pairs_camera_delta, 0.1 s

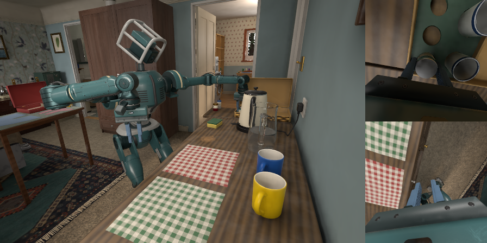R -176 64 703, 4 95 31, -99 7 -8, 25. L 417 -84 1323, 9 90 43, 91 10 -41, 47. Base. Camera 413, -4 -95 -32

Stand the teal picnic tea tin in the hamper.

R: position x=+0 y=+0 z=+0 | L: position x=+0 y=+0 z=+0 grip=+10 | base forward=+0 left=+0 turn_left=+0.0
